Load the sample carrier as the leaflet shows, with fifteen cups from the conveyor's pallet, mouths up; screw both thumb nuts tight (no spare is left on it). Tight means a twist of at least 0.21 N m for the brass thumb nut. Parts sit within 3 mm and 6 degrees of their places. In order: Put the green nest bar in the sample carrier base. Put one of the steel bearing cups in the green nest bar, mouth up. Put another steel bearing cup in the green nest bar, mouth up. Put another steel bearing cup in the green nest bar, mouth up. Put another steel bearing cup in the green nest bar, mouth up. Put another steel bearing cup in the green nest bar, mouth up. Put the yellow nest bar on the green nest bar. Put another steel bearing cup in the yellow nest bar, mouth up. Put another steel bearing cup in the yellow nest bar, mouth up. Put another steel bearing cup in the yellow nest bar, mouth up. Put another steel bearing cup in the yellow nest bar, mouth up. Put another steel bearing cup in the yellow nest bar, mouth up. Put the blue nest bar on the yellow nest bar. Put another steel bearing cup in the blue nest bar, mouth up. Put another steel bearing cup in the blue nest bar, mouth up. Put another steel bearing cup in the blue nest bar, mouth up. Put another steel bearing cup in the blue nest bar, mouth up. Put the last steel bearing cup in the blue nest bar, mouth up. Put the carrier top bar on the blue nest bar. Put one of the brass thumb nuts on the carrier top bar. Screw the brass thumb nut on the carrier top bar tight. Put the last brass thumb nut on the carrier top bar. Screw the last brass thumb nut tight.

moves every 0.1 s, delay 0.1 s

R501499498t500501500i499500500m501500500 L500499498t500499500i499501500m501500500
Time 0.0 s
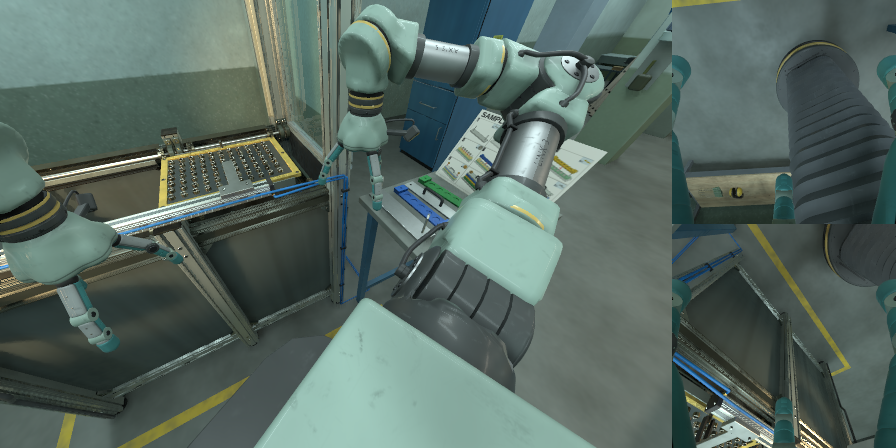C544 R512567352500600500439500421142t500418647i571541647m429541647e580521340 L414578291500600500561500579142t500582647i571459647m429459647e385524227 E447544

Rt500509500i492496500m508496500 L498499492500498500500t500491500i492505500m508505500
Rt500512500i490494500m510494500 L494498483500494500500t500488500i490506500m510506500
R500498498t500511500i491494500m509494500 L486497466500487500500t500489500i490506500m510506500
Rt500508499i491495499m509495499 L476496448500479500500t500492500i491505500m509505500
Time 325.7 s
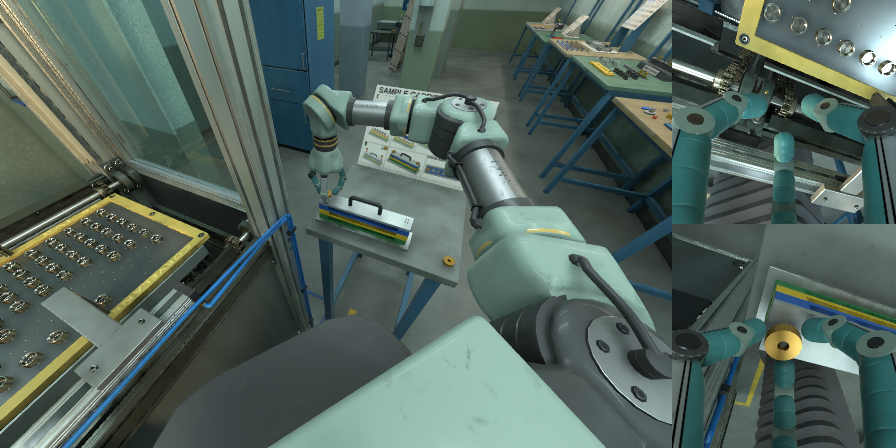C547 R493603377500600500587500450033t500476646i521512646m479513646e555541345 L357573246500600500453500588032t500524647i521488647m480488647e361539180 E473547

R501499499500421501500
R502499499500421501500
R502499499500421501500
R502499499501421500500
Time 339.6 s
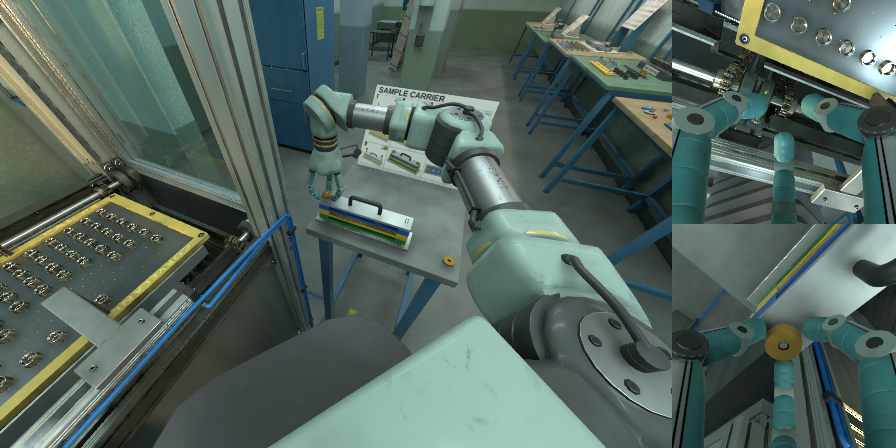C547 R493604377500600500493500400034t500475647i522512647m478513647e556545345 L357572246500600500453500588032t500524647i521488647m480488647e361539180 E473547

R501498500500426500500
R501498500500425500500
R502499499500425501500
R502499499500425501500
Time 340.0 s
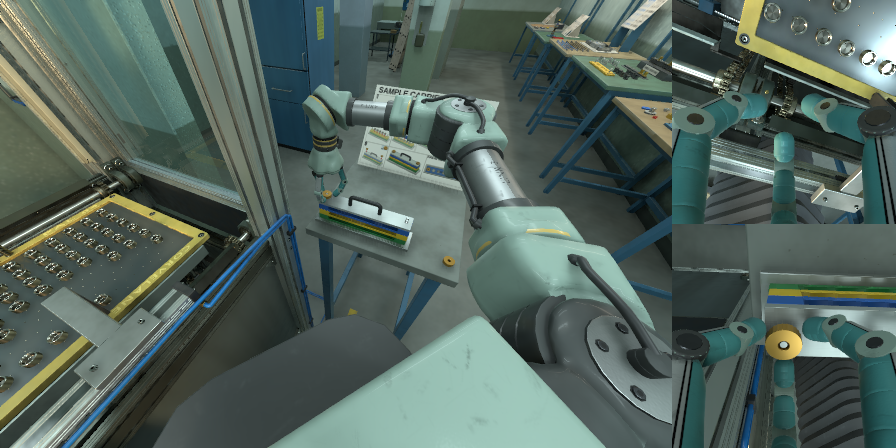C547 R492604377500600500569500427034t500475647i522513647m478513647e555541345 L357572246500600500453500588032t500524647i521488647m480488647e361539180 E473547

R502499499500426501500
R502499500500426500500
R501499500500425500500
R501499499500425500500
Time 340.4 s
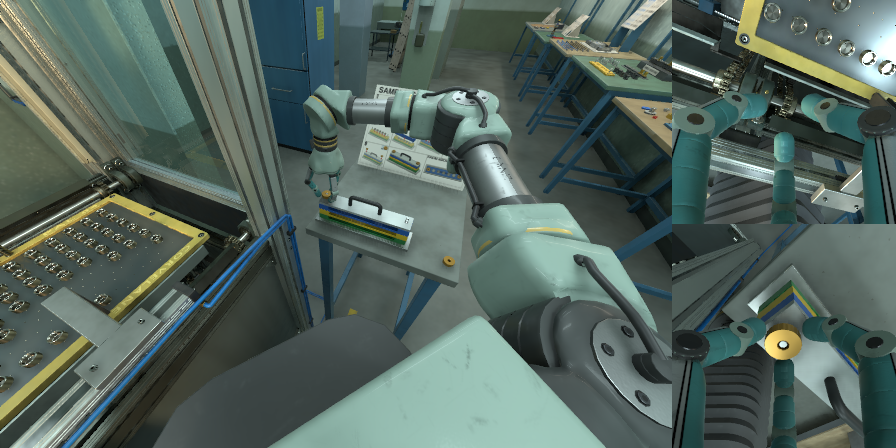C547 R492604377500600500600500502034t500475647i522513647m478513647e555538345 L357572246500600500453500588032t500524647i521488647m480488647e361539180 E473547

R501498499500425501500
R501498499500426501500
R502499499500426501500
R502499499501425500500
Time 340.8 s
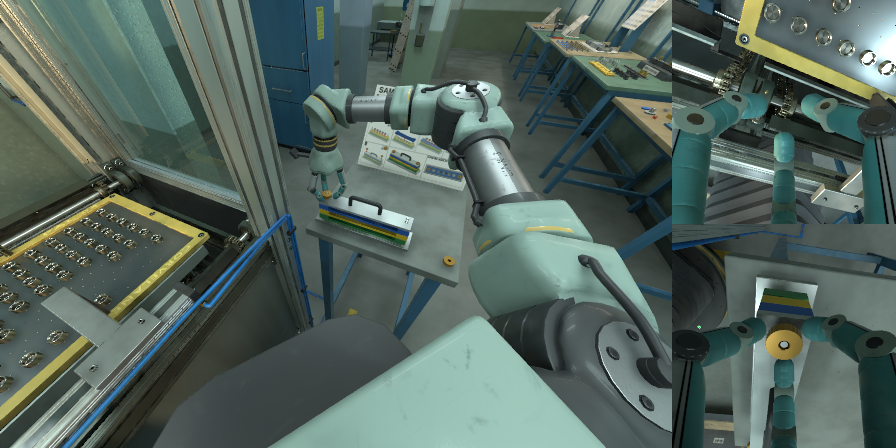C547 R493604377500600500565500576034t500475647i522513647m478513647e555535344 L357573246500600500453500588032t500524647i521488647m480488647e361539180 E473547

R502499499501429500500
R501499500500448500500
hold
hold
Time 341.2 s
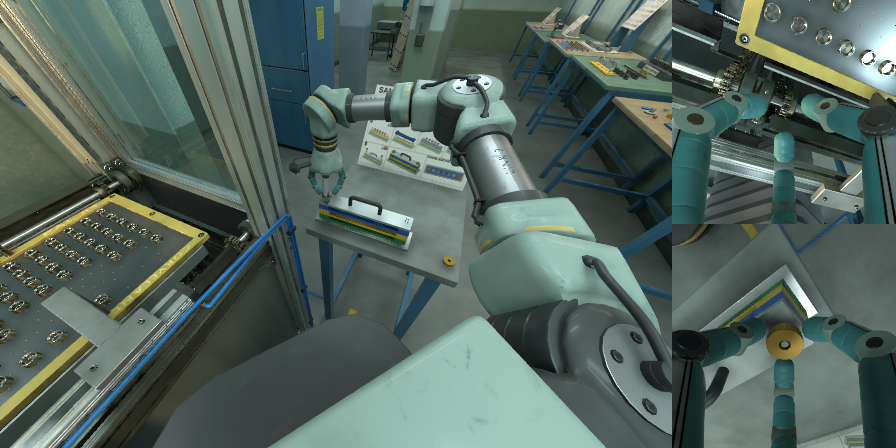C547 R493604377500600500494500600034t500475647i522513647m478513647e554533344 L357572246500600500453500588032t500524647i521488647m480488647e361539180 E473547

hold
hold
hold
R502499498500503500500t500505500i495497500m505497500
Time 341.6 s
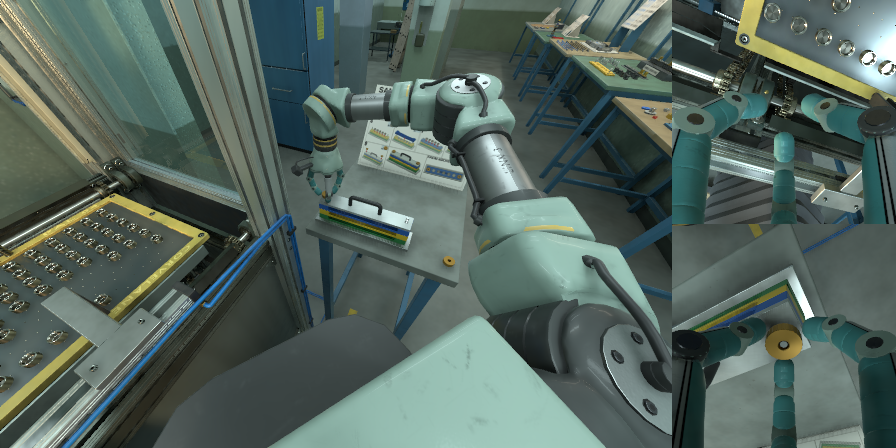C547 R492604378500600500484500599034t500475647i522513647m478513647e554533344 L357572246500600500453500588032t500524647i521488647m480488647e361539180 E473547

R501499498501508500500
R501499498501520500500t500505500i495497500
R501499499500533500500t500501500i499500500m505497500
R502499499500548501500t500504499i495498498m505497498e500510502
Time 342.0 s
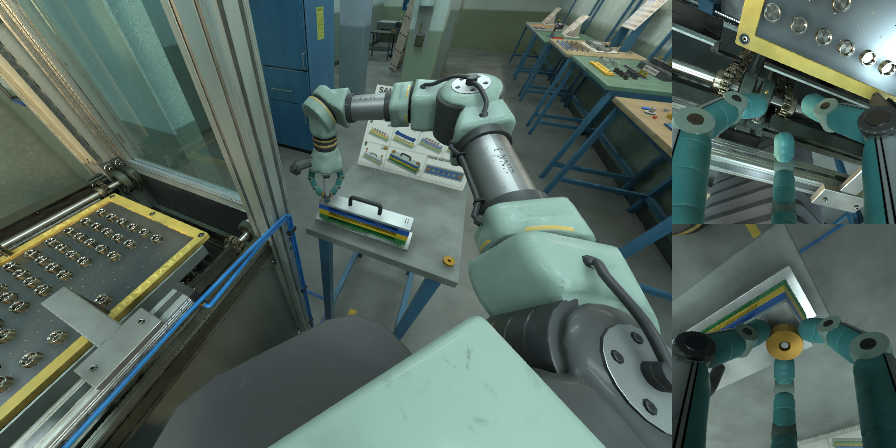C547 R492604377500600500497500600028t500479647i519510648m481512647e554533344 L357572246500600500453500588032t500524647i521488647m480488647e361539180 E473547

R502499499500561501500t500507497i490496495m508494495
R502499499500568500500t500505497i492496496m506495496
R502499499500572500500m505495497
R501499499500574500500t500505498i492497497
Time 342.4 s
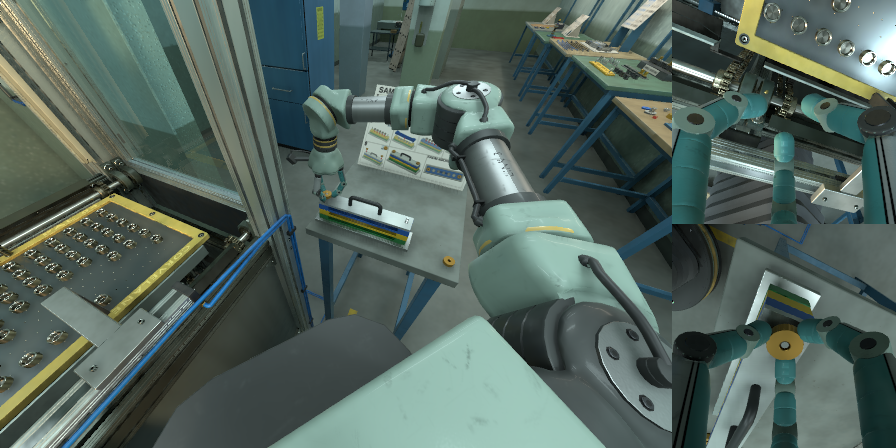C547 R492604377500600500559500581025t500480646i519510647m483511646e555535344 L357572246500600500453500588032t500524647i521488647m480488647e361539180 E473547

R502498499500574500500t500506498i491497497m506494497
R502498499500574500500t500507497i490497496m507494496
R502498499500574500500
R502499499500574500500t500507497
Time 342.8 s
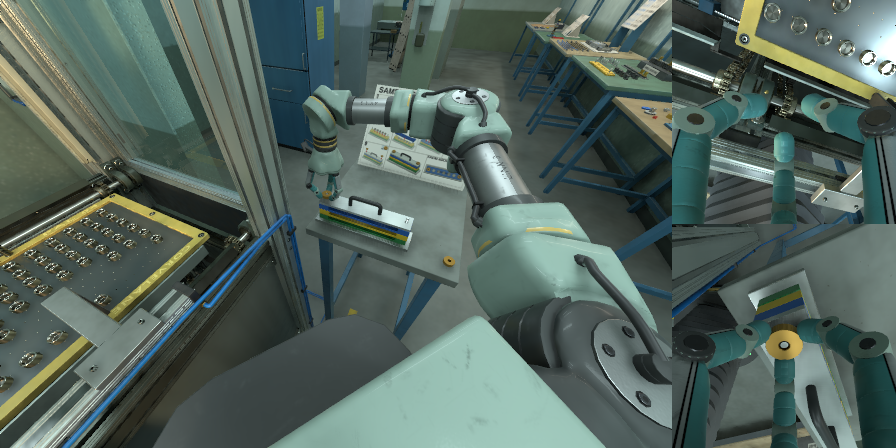C547 R492604377500600500599500512025t500480646i518510647m483511646e555538344 L357573246500600500453500588032t500524647i521488647m480488647e361539180 E473547

R502499499500575501500
R502498499500575500500
R502498499500574500500
R501498499500574500500
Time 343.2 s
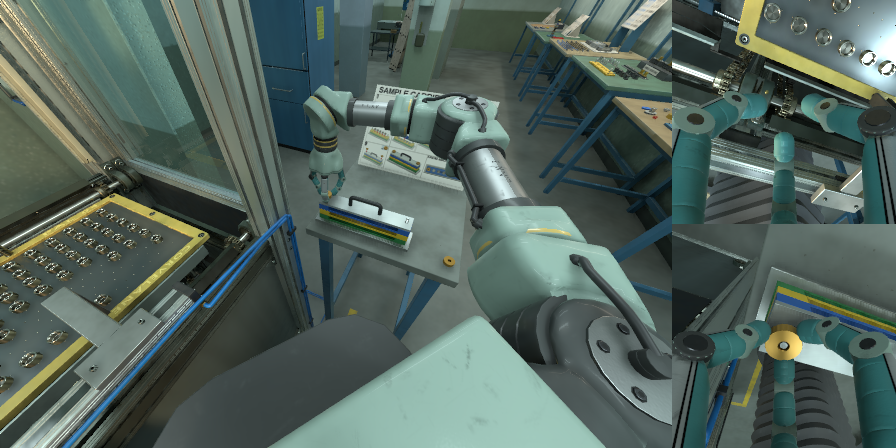C547 R493604377500600500576500435025t500479646i518510646m483510646e556540345 L358573246500600500453500588032t500524647i521488647m480488647e362539180 E473547

R501499499500574500500
R501498498500574500500
R501498499500574500500e497515501
R502499499500574500500
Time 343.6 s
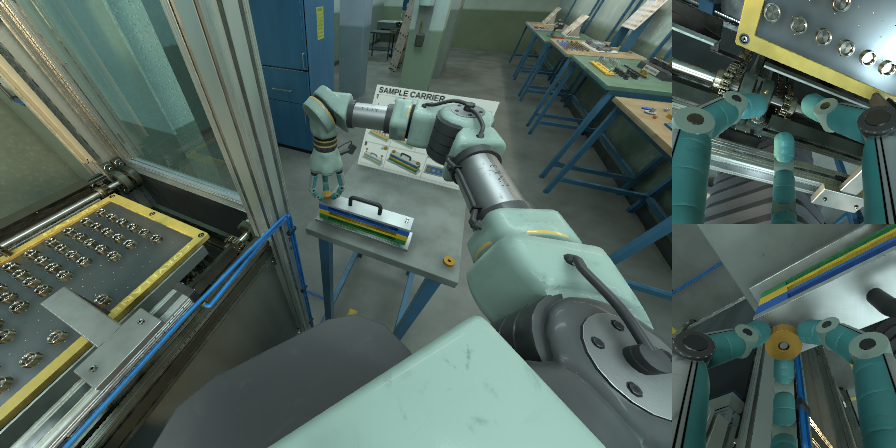C547 R492604377500600500503500400025t500479646i518510646m482510646e556543345 L357572246500600500453500588032t500524647i521488647m480488647e361539180 E473547

R502499499500574500500
R502499499500574500500
R501498499500574500500
R501498499500574500500i492496497m508493496
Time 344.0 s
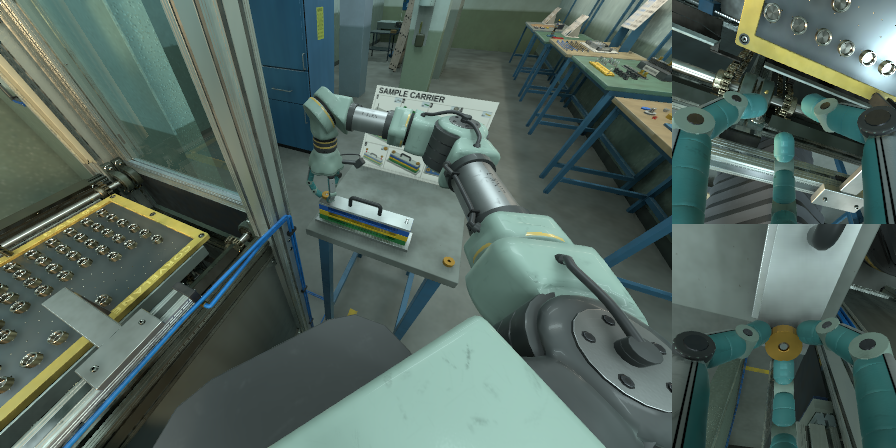C547 R493604377500600500429500430025t500480646i517510646m482510646e556549345 L357573246500600500453500588032t500524647i521488647m480488647e362540180 E473547

R501498499500574500500
R501498499500574501500
R502499499500575501500
R502499499500575500500
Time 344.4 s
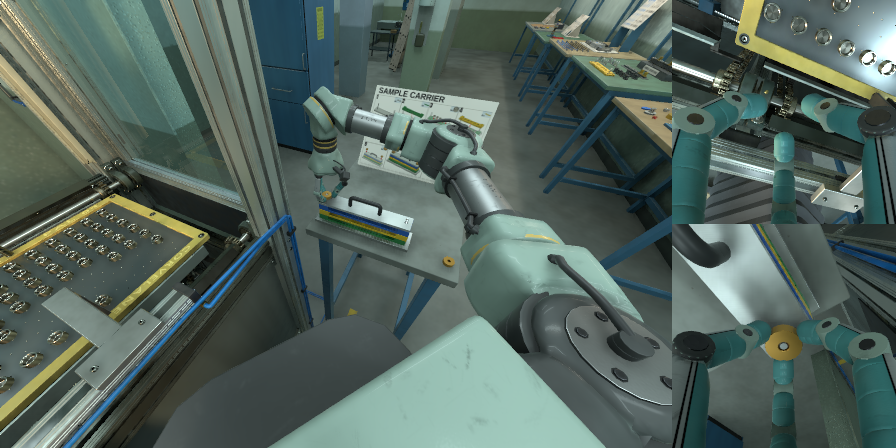C547 R492604377500600500400500505025t500480646i517510647m482510646e555553345 L357573246500600500453500588032t500524647i521488647m480488647e361540180 E473547

R502499499500571500500
R502498499500551500500
R502499499500529500500
Rt500505498i494496497m507495497
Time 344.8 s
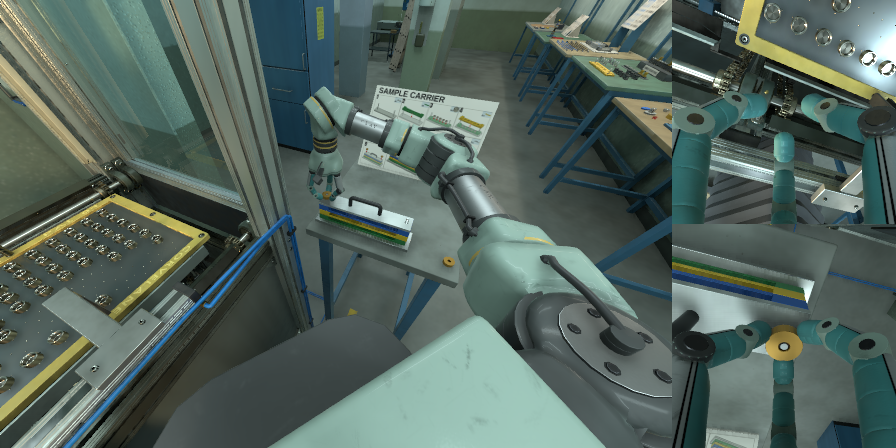C547 R493604377500600500427500569025t500480646i518510647m482510646e555557345 L357573246500600500453500588032t500524647i521488647m480488647e362540180 E473547

Rt500504499i495497498m505496498
hold
hold
R501498499500499500500t500502499i497498499m503497499
R501499499500495500500t500500499i500499500m501500500
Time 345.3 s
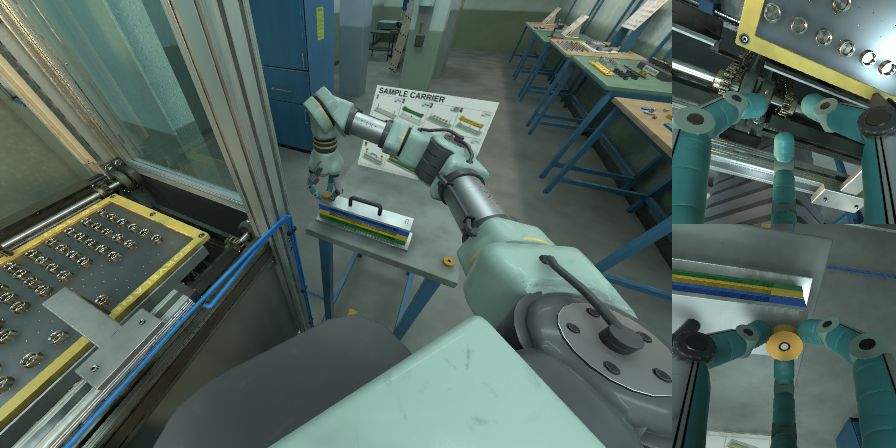C547 R493604377500600500431500573025t500480647i518510647m482511647e554558345 L357573246500600500453500588032t500524647i521488647m480488647e362540180 E473547

R501499499500484500500t500498500i501501500m499501500
R502499499500470500500t500497500i503501500m498501500
R502499499500452500500t500497500i503502500m497501500
R502498499500439501500
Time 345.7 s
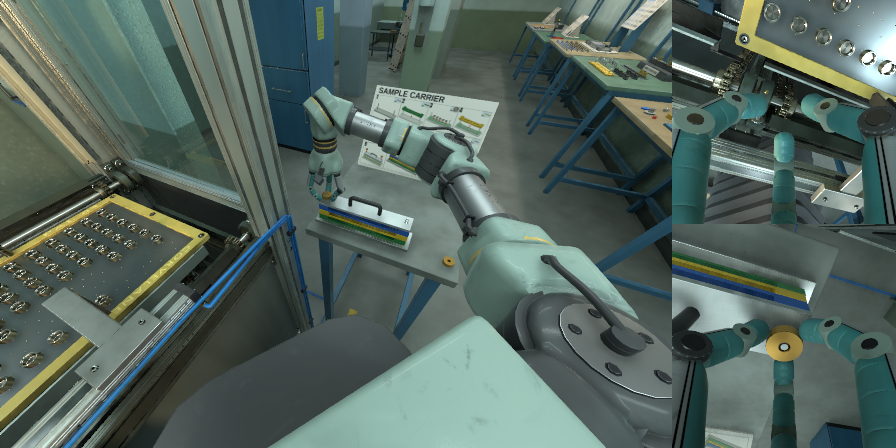C547 R492604377500600500418500557030t500477646i520511647m480511647e554557345 L357573246500600500453500588032t500524647i521488647m480488647e361540180 E473547

R501499499500431501500
R501498500500427501500
R501499500500426500500
R502498500501425500500t500499500
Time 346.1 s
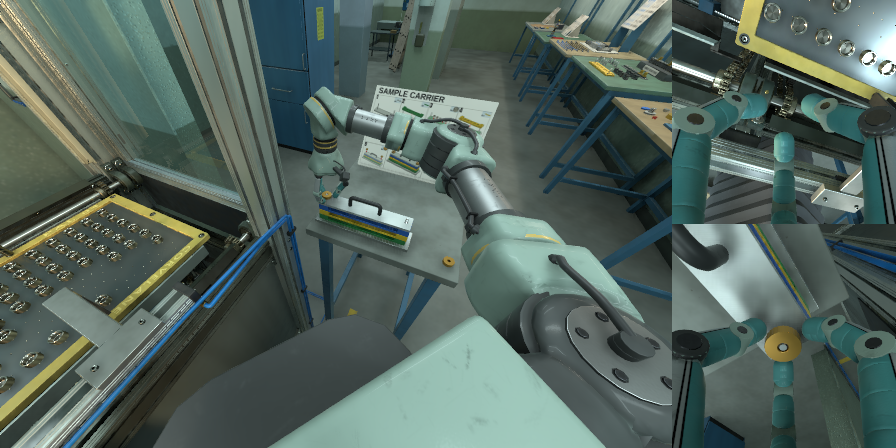C547 R492604377500600500401500485034t500476646i522513647m478512647e555552345 L357573246500600500453500588032t500524647i521488647m480488647e361540180 E473547

R502499499501425500500
R502499499500425500500
R501499499500425500500e497490500
R501499499500426500500
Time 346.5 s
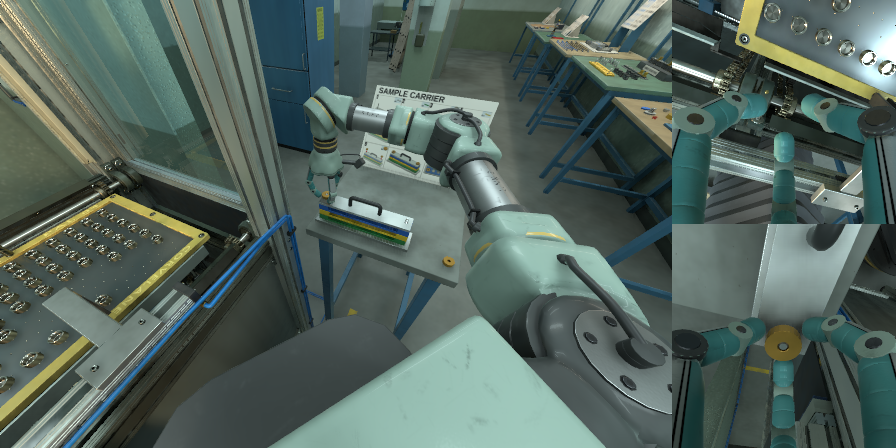C547 R493604377500600500445500417034t500475646i522513647m478512647e556548345 L357573246500600500453500588032t500524647i521488647m480488647e361540180 E473547

R501498499500426500500
R501498499500425500500
R501498499500425500500i500500499
R502499500500425501500
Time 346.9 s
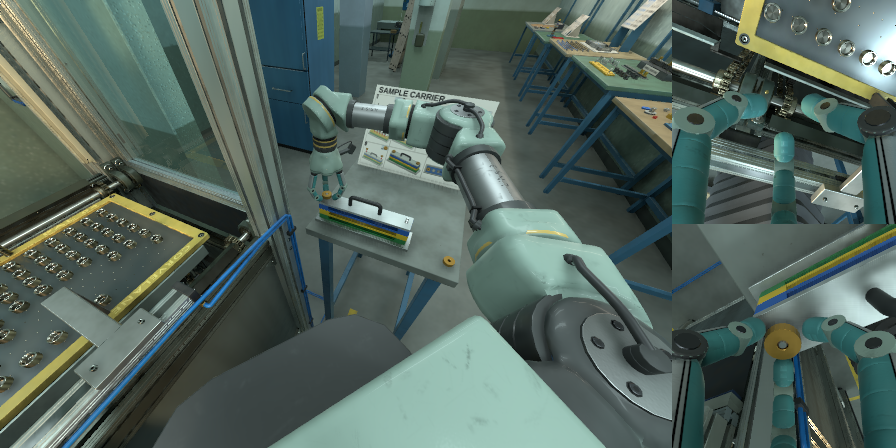C547 R492604377500600500525500403034t500475646i522513647m478512647e556544345 L357573246500600500453500588032t500524647i521488647m480488647e361539180 E473547

R502499500500425501500
R502499499500425501500
R502499499501425500500
R501499499501426500500
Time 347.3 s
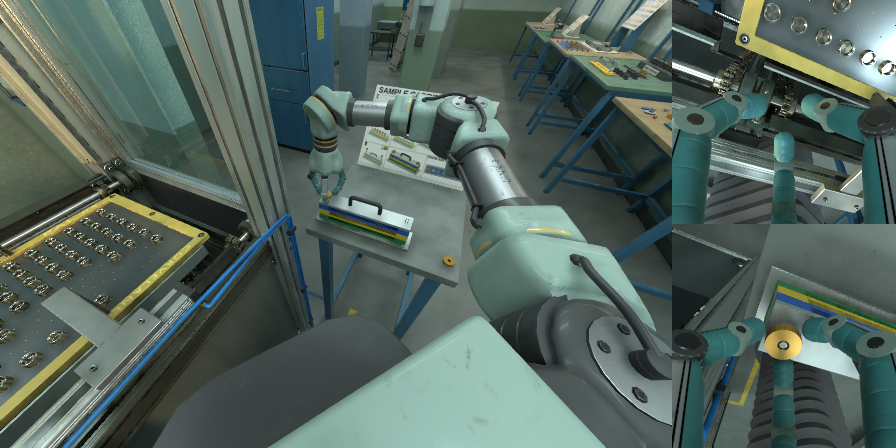C547 R492604377500600500589500454034t500475646i521513646m478512647e556540345 L357572246500600500453500588032t500524647i521488647m480488647e361539180 E473547

R501499499500426500500
R501498500500425500500
R502499500500425500500
R502499500500425500500
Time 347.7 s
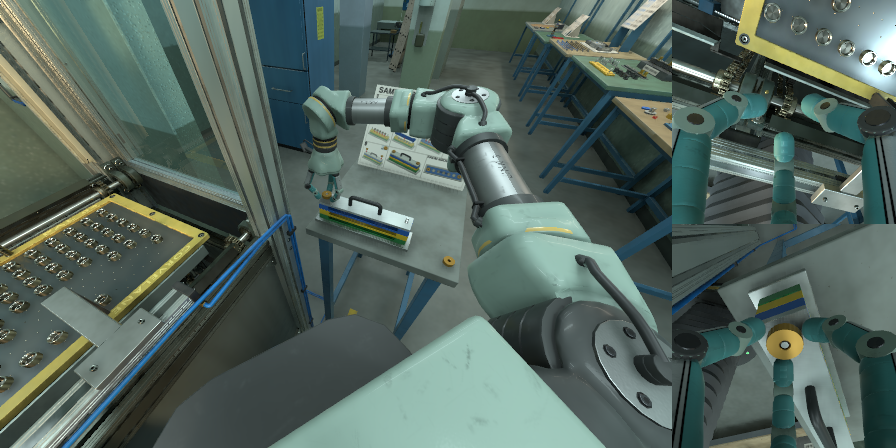C547 R492604377500600500594500534034t500475646i521513646m478512647e555537344 L357573246500600500453500588032t500524647i521488647m480488647e361539180 E473547

R502499499500425500500
R501499499500425500500
R501498499500425501500
R501498499500429500500
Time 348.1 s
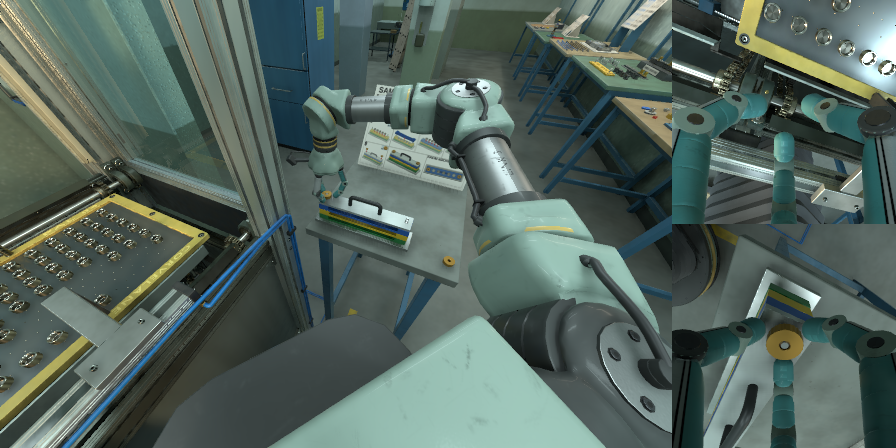C547 R492604377500600500537500593034t500475646i521513646m478512647e554534344 L357573246500600500453500588032t500524647i521488647m480488647e361539180 E473547

R501499499500449500500
R502499499500471500500
hold
hold
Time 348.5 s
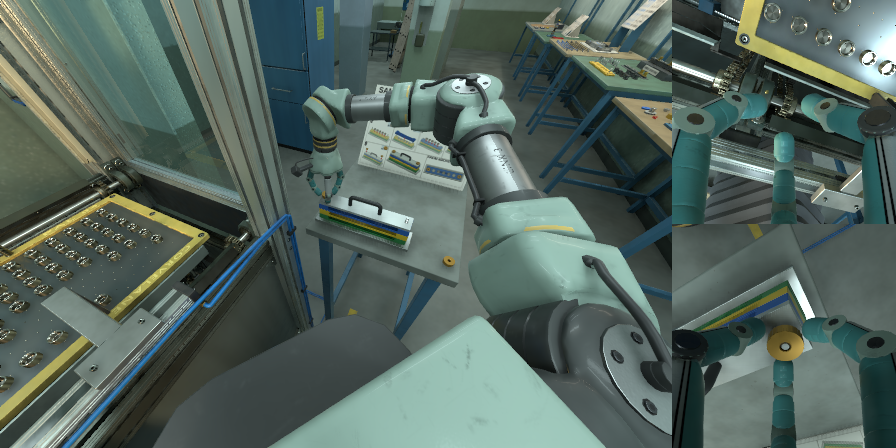C547 R492604377500600500484500599034t500475646i521513646m478512647e554533344 L357573246500600500453500588032t500524647i521488647m480488647e361539180 E473547

hold
hold
R501499500500504500500t500508500i494496500m506497499
R501499500500509500500t500510500i492495500
R501499500500521500500t500505500i496498500
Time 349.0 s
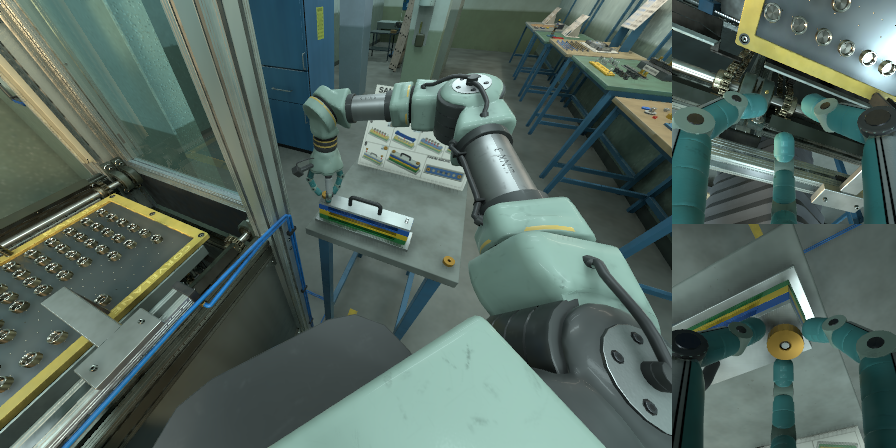C547 R493604377500600500483500599032t500476646i521512646m479512647e554533344 L357573246500600500453500588032t500524647i521488647m480488647e361539180 E473547

R501499500500533500500i499499499m501500499
R501499500500550500500t500504497i495497497m506497497
R501499500500563500500t500508497i491495496m509494496
R501499499500571500500t500508497i491496496e499511502
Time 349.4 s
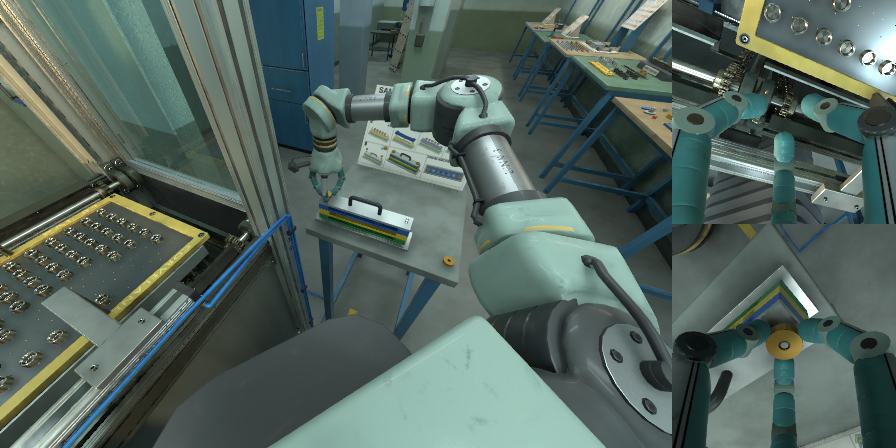C547 R492604378500600500515500599026t500479647i519510647m482511647e554533344 L357572246500600500453500588032t500524647i521488647m480488647e361539180 E473547

R501499499500575500500t500507497
R502499499500576500500
R502499499500577500500m508495496
R502499500500577500500
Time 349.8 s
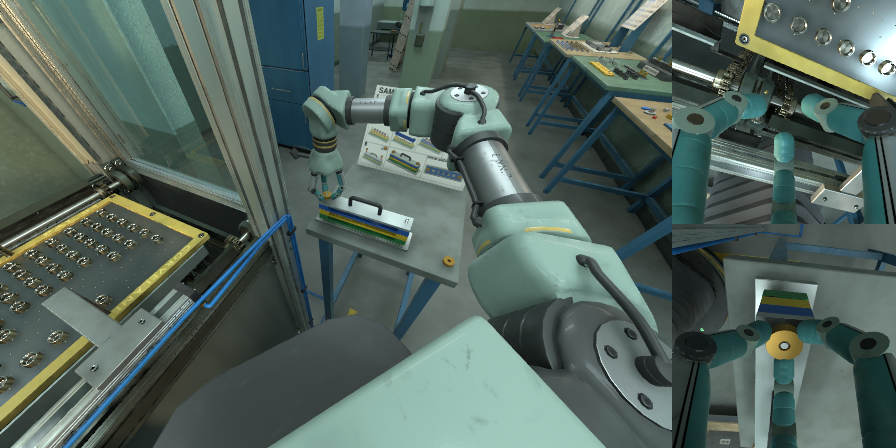C547 R492604377500600500582500557025t500480646i518510646m482510647e555537344 L357573246500600500453500588032t500524647i521488647m480488647e361540180 E473547

R501499499500577500500
R502499499500577500500
R502499499500577500500
R502499499500577500500
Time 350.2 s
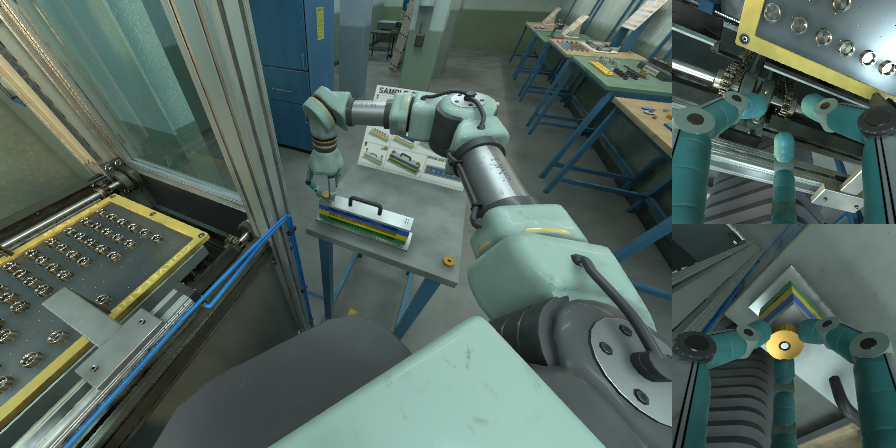C547 R492604377500600500597500476025t500480646i518510646m483510646e555539345 L357573246500600500453500588032t500524647i521488647m480488647e361540180 E473547

R501499499500573500500m507494497
R501499499500553500500
R502499499500530500500
Rt500506498i492498497m506495497
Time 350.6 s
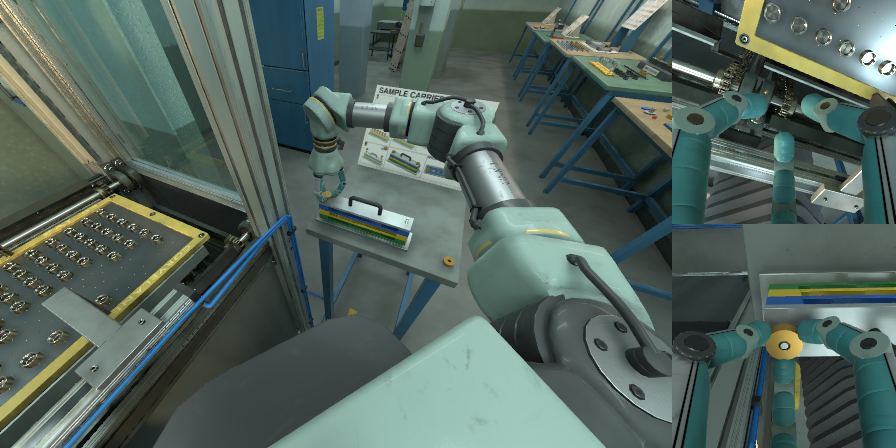C547 R492604377500600500551500414025t500480646i518510646m482510646e556542345 L357573246500600500453500588032t500524647i521488647m480488647e361540180 E473547

Rt500505498i494499498m504496498
hold
hold
R501499499500505500500t500509496i490495495m510493495
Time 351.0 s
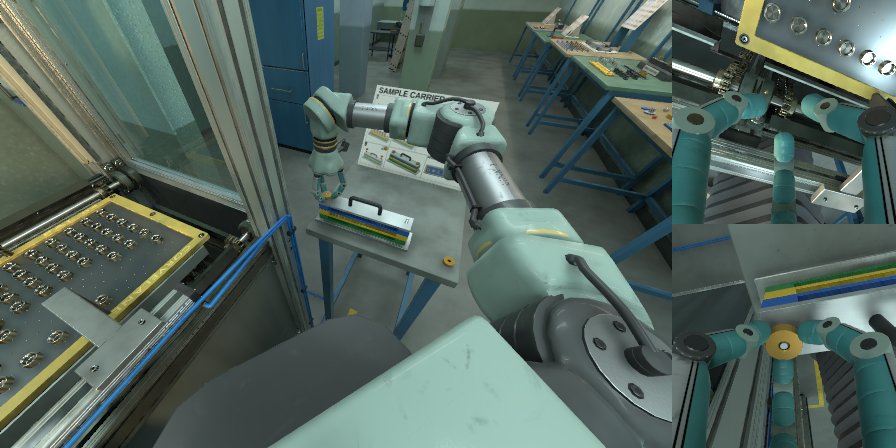C547 R492604377500600500541500409025t500480647i518510646m482510647e556543345 L357573246500600500453500588032t500524647i521488647m480488647e361540180 E473547

R501499499500510500500t500515493i483491491m517490490
R501499499500518500500t500517492i481490490m519488489
R501498499500524500500i481490490
R501498499500529500500
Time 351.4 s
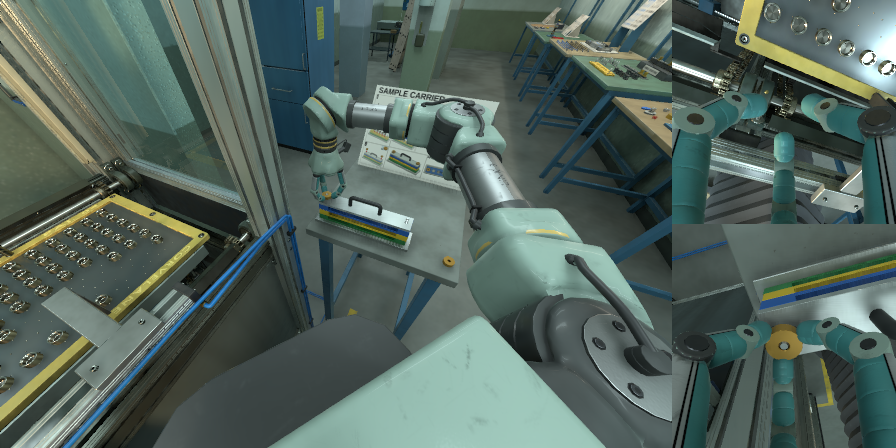C547 R492604377500600500533500406024t500480646i517510646m483509646e556543345 L357573246500600500453500588032t500524647i521488647m480488647e361540180 E473547

R501498499500531500500
R501498499500531500500
R501498499500531500500
R501498499500531500500
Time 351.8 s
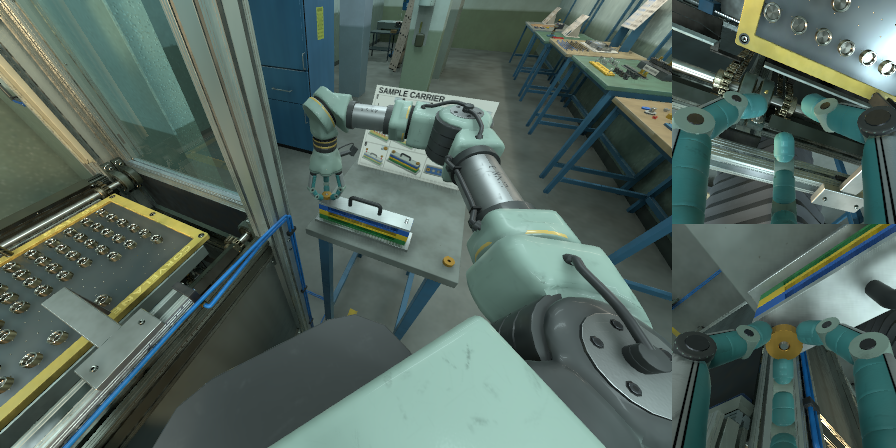C547 R492604377500600500501500400023t500481646i517510646m482509646e555544345 L357573246500600500453500588032t500524647i521488647m480488647e361540180 E473547

R501498499500530500500
R502498499500527500500
R501498499500523500500
R501499499500520500500
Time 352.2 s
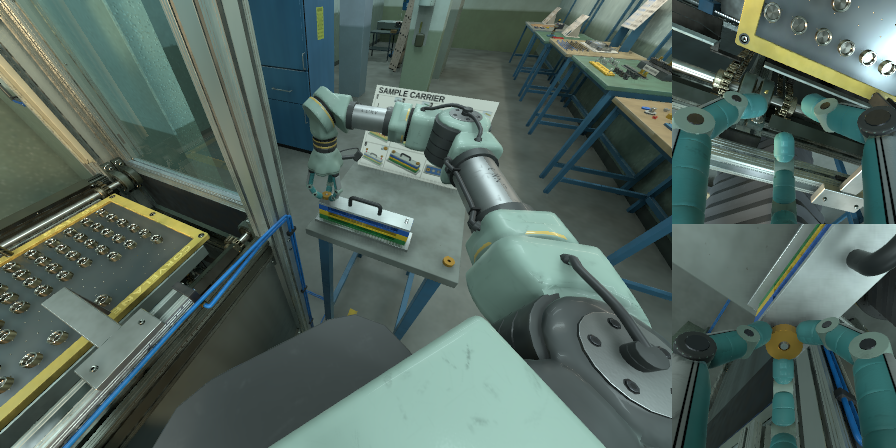C547 R492604377500600500468500405023t500481646i517510646m483509646e555546345 L357573246500600500453500588032t500524647i521488647m480488647e361540180 E473547

R501499499500518500500t500517492i480489489m519488489
R501498499500518500500t500519490i477488486m522486486
R501498499500518500500t500521489i475487484m524484484
R501498499500518500500t500522488i473486483m525484483
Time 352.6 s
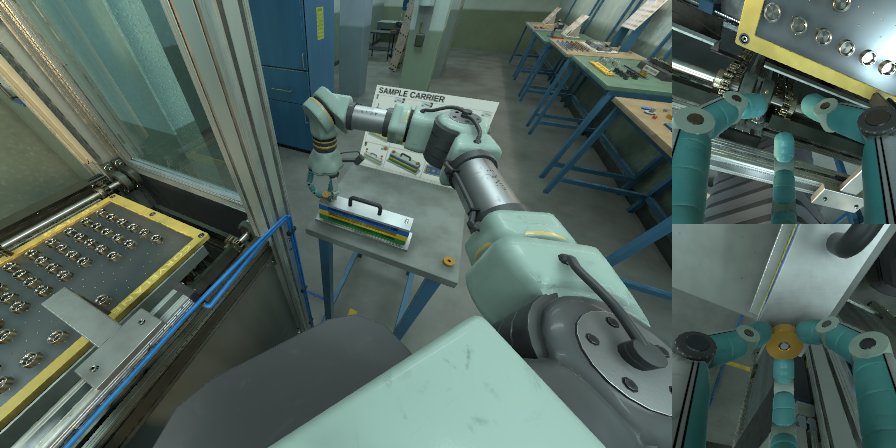C547 R492604377500600500448500415023t500481646i518509646m483510646e555547345 L357573246500600500453500588032t500524647i521488647m480488647e361540180 E473547

R501498499500518500500e498507501
R502498499500518500500
R502498499500518500500
R501498499500518500500
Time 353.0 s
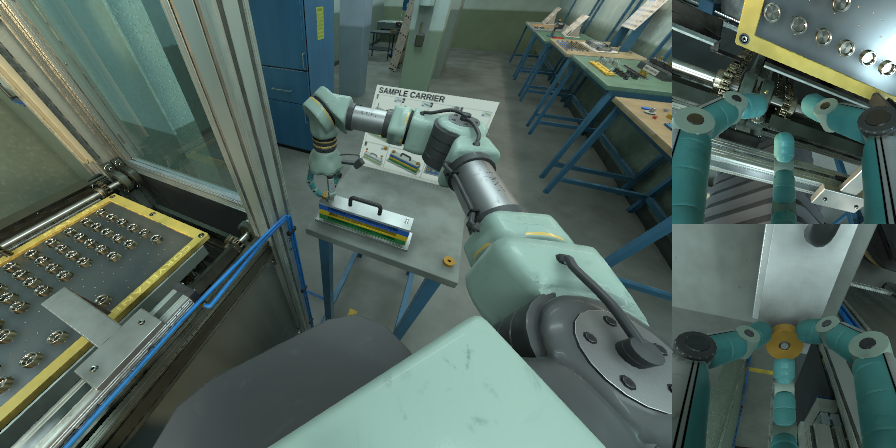C547 R492604377500600500432500427023t500481646i518509646m484510646e555548345 L357573246500600500453500588032t500524647i521488647m480488647e361540180 E473547

R501498498500518500500
R501498498500518500500i472487483m524482483
R501498498500518500500
R501498499500518500500
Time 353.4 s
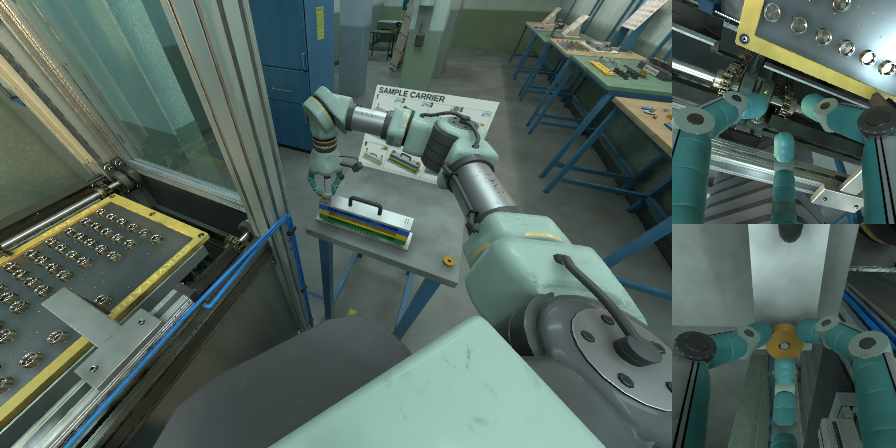C547 R492604377500600500419500442023t500481646i518508646m484510646e555549345 L357573246500600500453500588032t500524647i521488647m480488647e361540180 E473547

R501498499500518500500
R501498498500518500500
R501498498500518500500
R501498498500518500500i472489483m523481483
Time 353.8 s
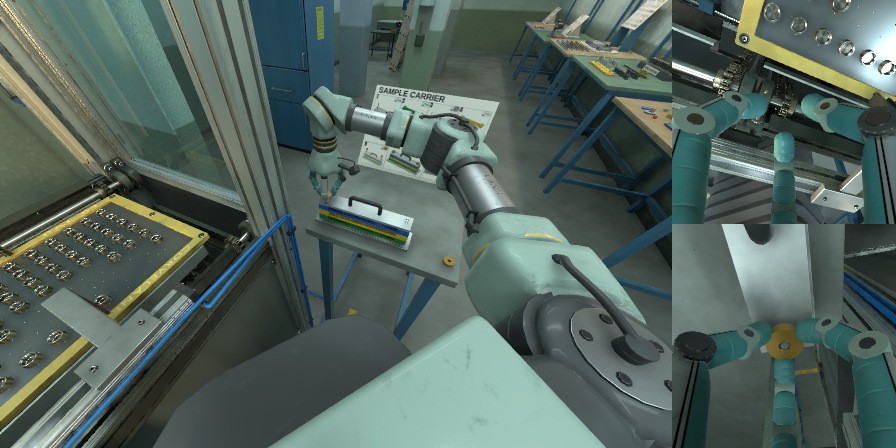C547 R492604377500600500409500459023t500481646i518508646m484510646e555550345 L357573246500600500453500588032t500524647i521488647m480488647e361540180 E473547

R501498498500518500500
R501498498500515500500
R501498498500511500500
R501498498500508500500
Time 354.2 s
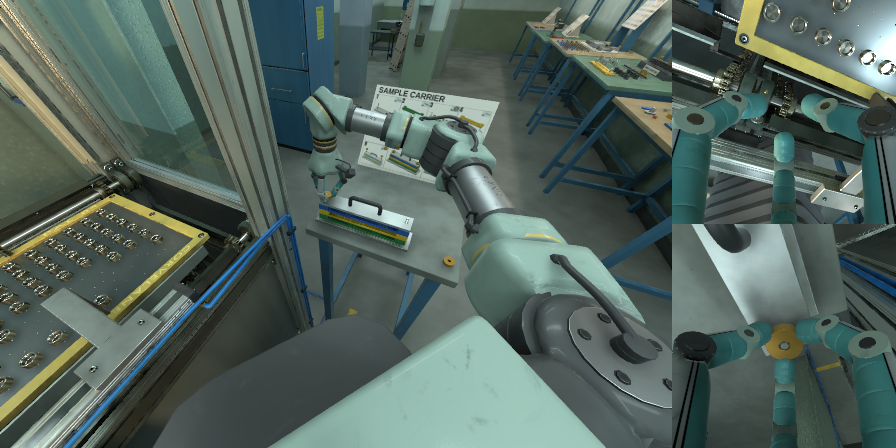C547 R492604377500600500403500477023t500481646i518508646m484510646e555551345 L357573246500600500453500588032t500524647i521488647m480488647e361540180 E473547

R501498498500507500500i471490483m522480483
R501498498500507501500
R501498498500507501500
R501498498500506500500
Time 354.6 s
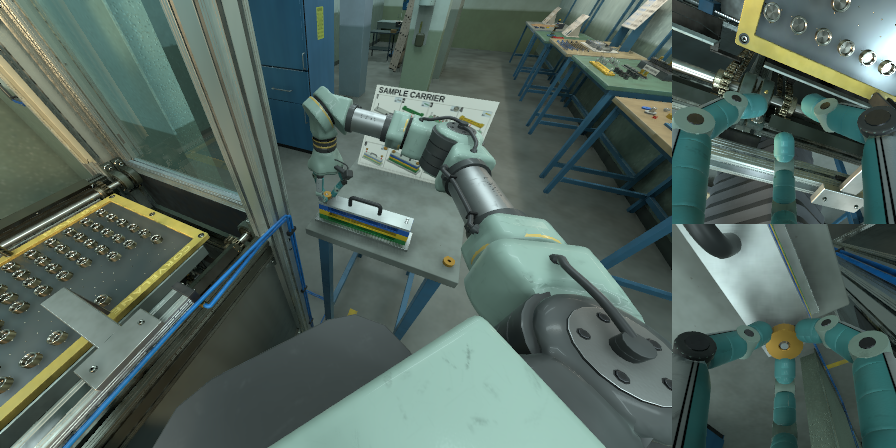C547 R492604377500600500401500485023t500481646i518508646m484510646e555552345 L357573246500600500453500588032t500524647i521488647m480488647e361540180 E473547

R501498498500506500500
R501498498500506500500i470491483m521479483
R501498498500507500500
R501498498500507500500
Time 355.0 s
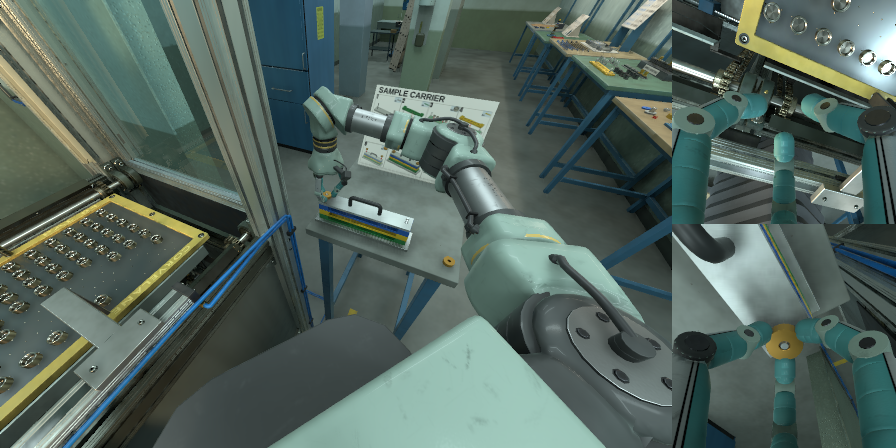C547 R492604377500600500400500491023t500481646i518508646m484510646e555552345 L357573246500600500453500588032t500524647i521488647m480488647e361540180 E473547

R501498499500507500500
R501498499500507500500
R501498498500507500500
R501498498500507500500t501522488i470492483m521478483
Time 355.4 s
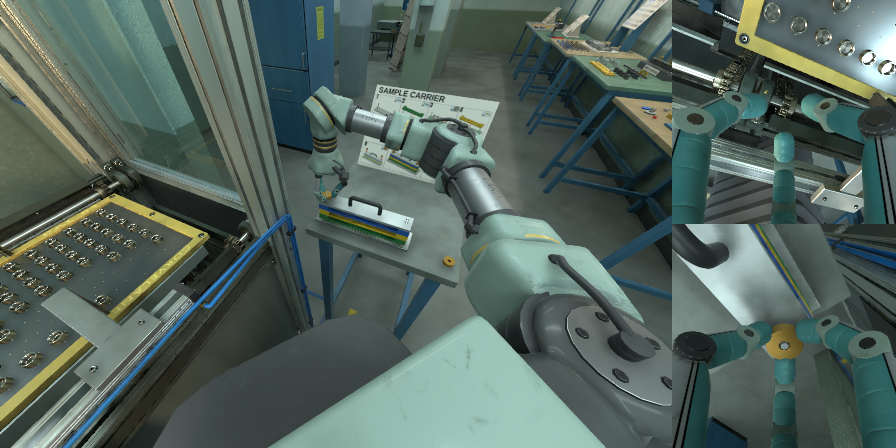C547 R492604377500600500400500498023t500481646i518508646m484510646e555552345 L357573246500600500453500588032t500524647i521488647m480488647e361540180 E473547

R501499499500499500500
hold
hold
hold
